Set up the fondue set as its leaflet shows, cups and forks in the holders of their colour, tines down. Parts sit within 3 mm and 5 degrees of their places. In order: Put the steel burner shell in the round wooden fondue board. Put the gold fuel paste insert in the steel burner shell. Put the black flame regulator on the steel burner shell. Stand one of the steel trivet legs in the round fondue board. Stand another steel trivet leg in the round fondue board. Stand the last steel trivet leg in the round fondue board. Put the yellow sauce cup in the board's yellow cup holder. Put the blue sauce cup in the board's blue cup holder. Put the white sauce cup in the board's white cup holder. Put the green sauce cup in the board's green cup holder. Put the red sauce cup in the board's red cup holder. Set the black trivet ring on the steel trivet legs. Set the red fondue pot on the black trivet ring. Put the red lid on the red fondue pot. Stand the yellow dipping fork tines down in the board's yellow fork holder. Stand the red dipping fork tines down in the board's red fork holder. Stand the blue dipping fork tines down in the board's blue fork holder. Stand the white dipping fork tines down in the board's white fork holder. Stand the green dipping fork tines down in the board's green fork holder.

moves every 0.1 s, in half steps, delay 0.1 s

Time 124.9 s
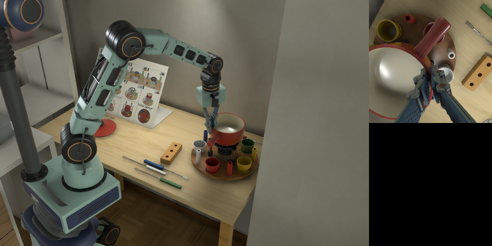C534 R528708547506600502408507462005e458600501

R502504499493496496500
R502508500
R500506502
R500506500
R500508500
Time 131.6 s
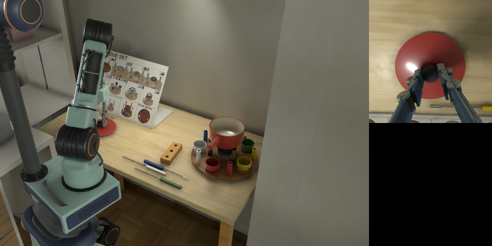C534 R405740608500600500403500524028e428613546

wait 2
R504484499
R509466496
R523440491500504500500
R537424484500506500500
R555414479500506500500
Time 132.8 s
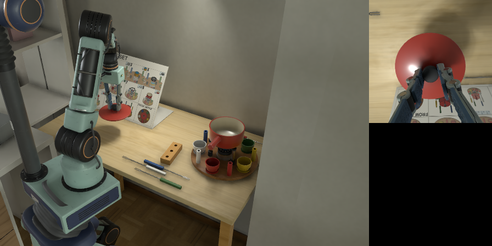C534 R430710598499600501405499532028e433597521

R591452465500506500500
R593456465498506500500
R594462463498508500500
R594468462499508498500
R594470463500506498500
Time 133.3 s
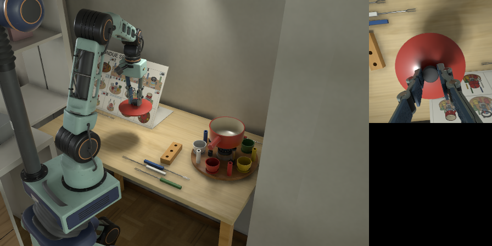C534 R454699588499600500408499538028e435594510

R597474464500506500500
R600478463500506500500
R600480461498506500500
R596482462499506498500
R598486461500508498500
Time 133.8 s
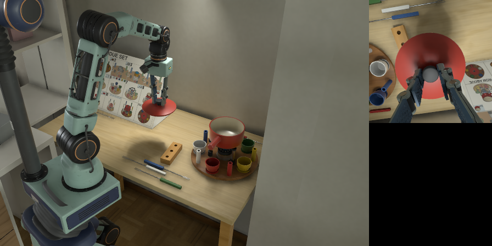C534 R481693578499600500410499543028e440594507

R601490459500508500500
R598490463500506500500
R598492463500506498500
R598496461500506498500
R601500459500506498500
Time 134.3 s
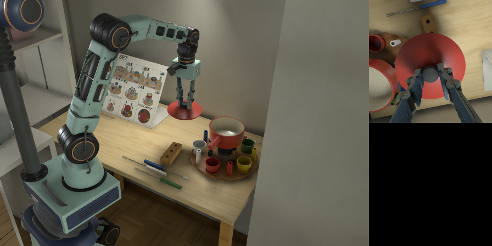C534 R508691567499600501413498549028e450598507

R600502463500506498500e554524499
R600504461498506500500e558528498
R598508461500506500500
R592512463500506498500
R584514467500506498500
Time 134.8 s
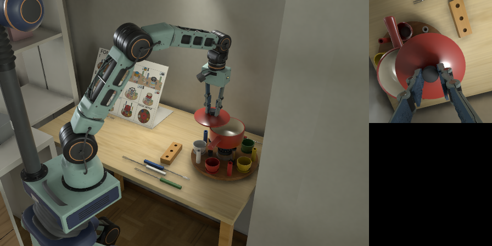C534 R534694557498600500415498553028e465606507

R564514475
R543514484
R518506494
hold
hold
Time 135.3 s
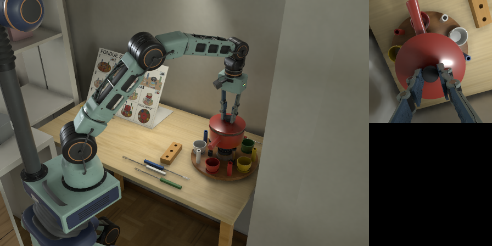C534 R545697553499600500416499555028e472611508

hold
R500498502503500497500
R499500504506500493500
R498502501
R500506500
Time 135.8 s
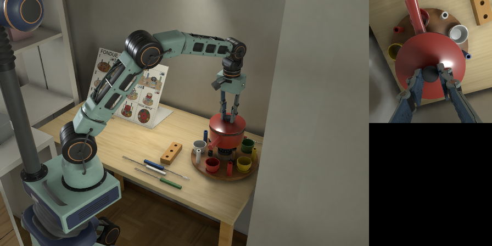C534 R544697554502600503416500555028e470609506

R500506498
R499504498
hold
R498502500
R500502500498500501500
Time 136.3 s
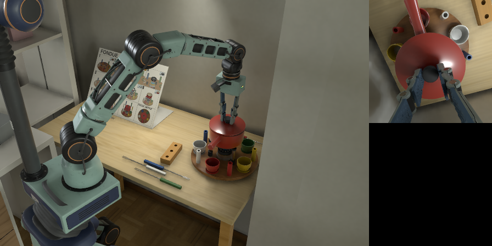C534 R544699553502600503416500555028e470609506

R500502500495500503500
R501504502
R501508502498500501500
hold
hold
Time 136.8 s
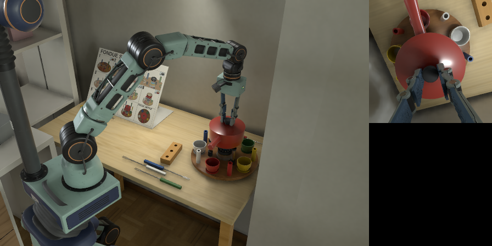C534 R544700554500600500416500554028e472611508

hold
R500500500498500500511
hold
hold
hold
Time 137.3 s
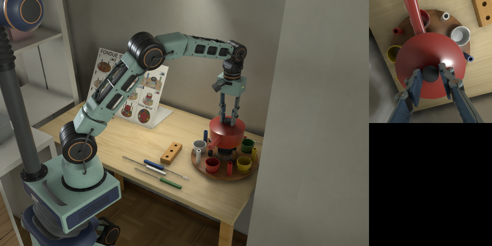C534 R544700554500600500416500555040e472611508

hold
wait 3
R500484500
R495466503500502500500
R478450513502508500500
R456442526502516500500
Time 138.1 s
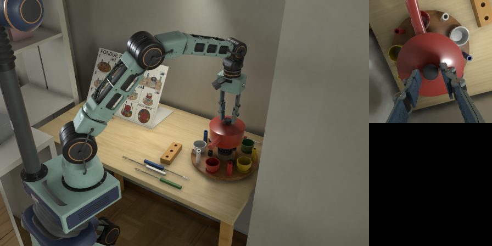C534 R544695554500600500417500556040e470609508

R433448539500520498500
R418462548500522498500
R411474552500524500500
R410482554500524500500
R408488555502524500500
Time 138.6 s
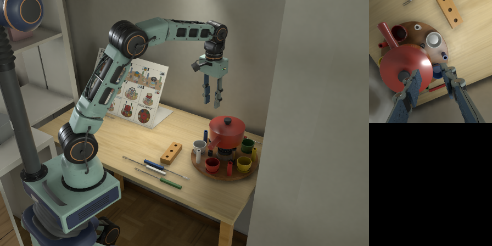C534 R524684566502600500430501571040e455600510

R406490555502524500497
R411492552502522500500
R408496555500522500500
R408498555500524500500
R410500556502524500500
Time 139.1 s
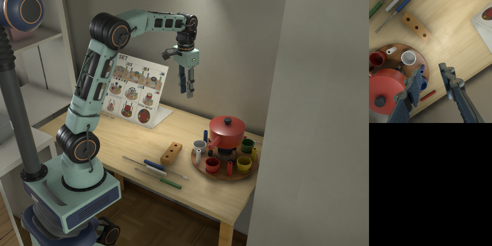C534 R499682581503600501447501585037e443596512

R410502554502522500500
R408506553500522500497
R406508555500522500500
R408508553502522500500
R410510554502524500500
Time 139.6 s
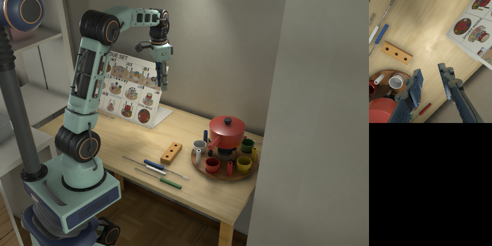C534 R474683596504600501467501594034e436596517

R410512554500524500497
R410516554500522498500
R408516553502522499500e487514536
R410518554502524500500
R408522553502524500500
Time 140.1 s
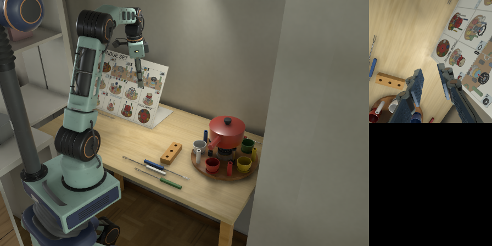C534 R449687610506600500488500599031e432600526

R408526553500524498500
R410526554500522498496
R412530554502522500500
R411534552502524500500
R416538549502524499500
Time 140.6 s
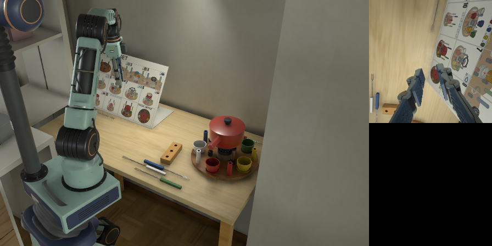C534 R425695625507600499510500599027e424608541

R415542551500522498500
R420548548500522500500
R421554546502524500500
R423560545502524499500
R427566544502522499500
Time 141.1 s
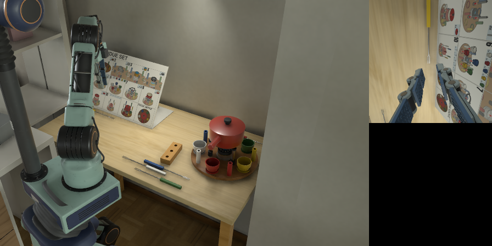C534 R402707638508600497532500595027e411624557

R437576538500522500500
R447584532500522500500
R461588525502520499500
R473584516502516499500
R485568509502508500500
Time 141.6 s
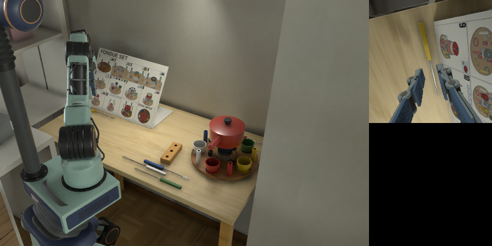C534 R388729646509599495550500586027e402643567

R494548507
R497522503
hold
hold
R502498500500502500500
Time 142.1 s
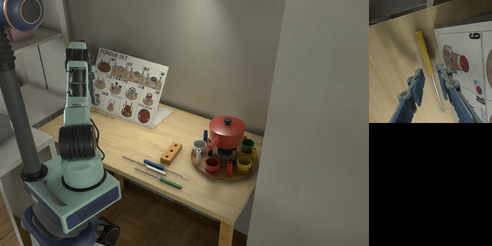C534 R386738647508600495552500585027e401647568

hold
R500500500
R500502500
R499510498
R499518498
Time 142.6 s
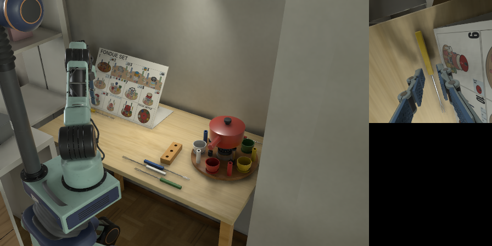C534 R386738647508600495553500585027e401647568

R499528498501498502500
R499534498
R500530500
R500520500
R500508500
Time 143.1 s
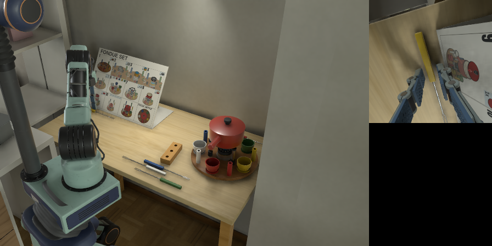C534 R386746647507600496552500585027e401649569

R500502500
R500502500500500500473
hold
hold
hold
hold
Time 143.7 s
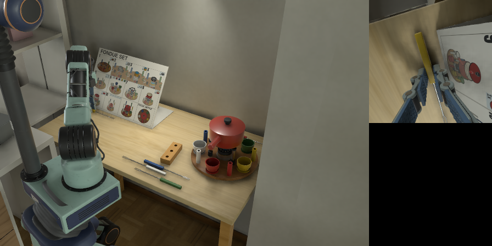C534 R386746647507600496552500585011e401649569

hold
hold
hold
R502484500500502500500e509494498
R503464503501504502500
R514438512505508505500
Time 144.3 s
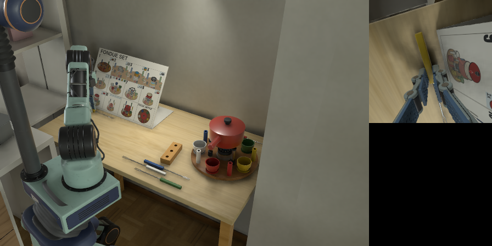C534 R386744647507600496553500585011e403647569

R520420519506512510500
R532406520507514512500
R539404516509516515500
R549404512511516513500
R553408509511516513500
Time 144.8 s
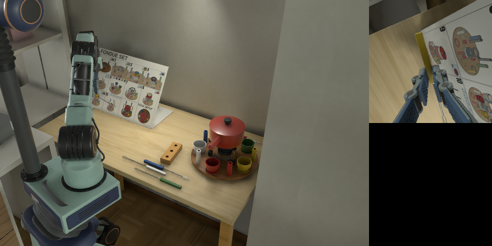C534 R394721651497600503563499578011e412634563

R559410504509516513500
R564414499509516513500
R569420497512516511500
R574422492512518511500
R578426486512518511500
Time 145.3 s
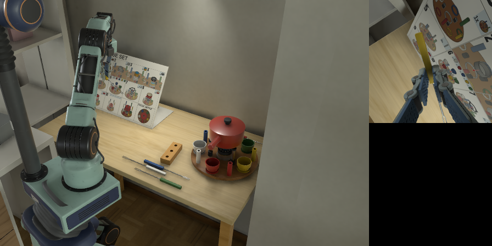C534 R411698652487598515574499567011e424619552

R580432485512516509500
R583436481512516509500
R584440478512516509500
R589444475512516509500e539464444
R590446471513516507500e537466443
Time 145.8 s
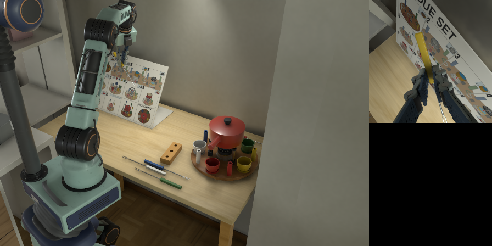C534 R433680647481594529584500554011e435608538

R590450469515516508500
R591454467515516508500
R591456465515516508500
R589460464513516507500
R593462459515518506500
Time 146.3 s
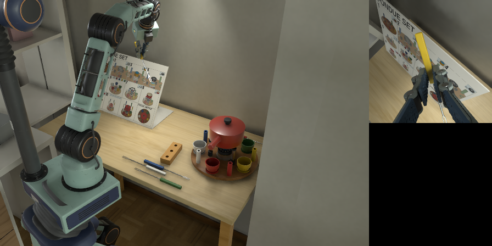C534 R458667638480587545591500541011e441600523

R593466457515518506500
R594468455515516506500
R592474455516516504500
R593476451516518504500
R591478448516518504500
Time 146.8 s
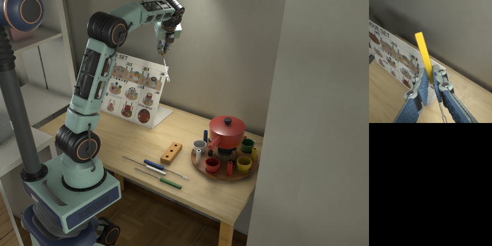C534 R483659626484578560597500526011e444596511

R591480448516516502500
R591484448518516502500
R590486444518518502500
R589488442516518502500
R587492441516518500500
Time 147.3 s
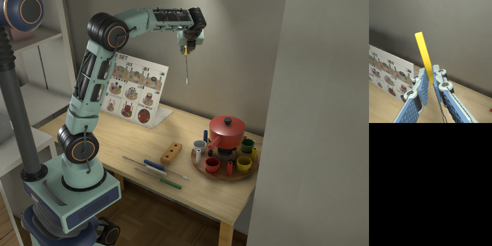C534 R508654611493567574600500509011e447595503

R587496439516518500500
R588500437518518500500
R586502435518518500500
R584506434519520499500
R583510432517520498500
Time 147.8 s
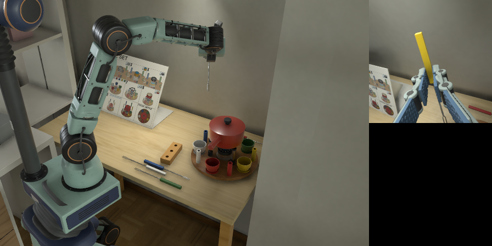C534 R532653594506554584600500492011e451596496

R581514431517518496500
R579520431517518496500
R576526428519520497500
R572532427519520497500
R567538428518520494500
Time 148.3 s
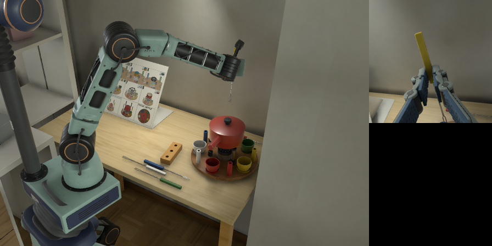C534 R553658575523538589597500475011e459599490

R563544427518520492500e539522466
R557552428518520492500
R551560428518522492500
R539570433518522492500
R528576437516520492500
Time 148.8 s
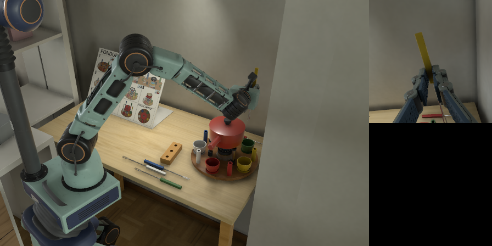C534 R568672556542520588590500457011e471606482

R515582446515516491500
R506582458512512493500
R501568471507508498500
R500544484502504499500
R498522493
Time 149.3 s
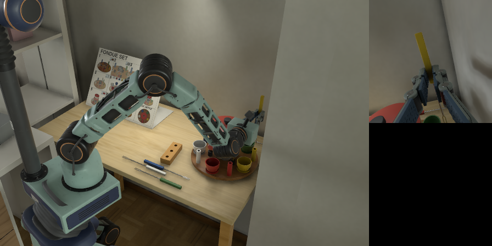C534 R572692544553508584585500447011e482617477

hold
hold
hold
R500500500500500502500
R499500498
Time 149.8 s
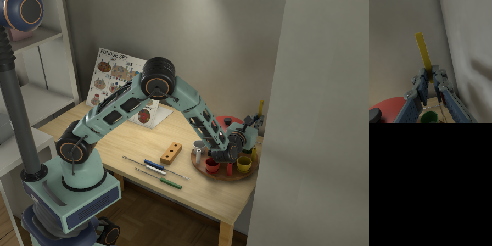C534 R571694543554508584584500446011e482617476

R499504498
R500510500498500500500
R500512500
R500514500
R500522500
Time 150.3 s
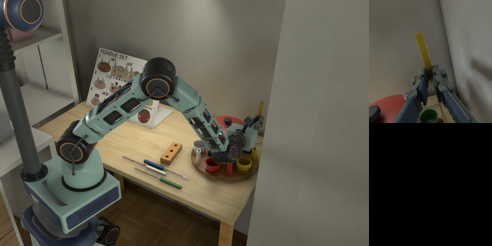C534 R571696543553509584584500446011e483618476

R500528500
R500534500
R500538500
R501536502
R503532505498500501500
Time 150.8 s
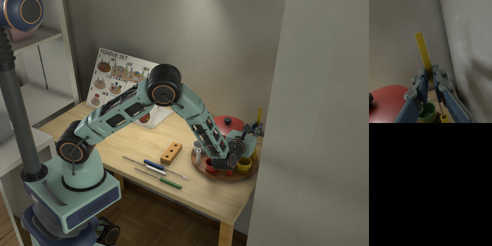C534 R571704543553509584584500446011e488624476

R504524507
R504516507498500501500
R503514505
R501510504
R501506502
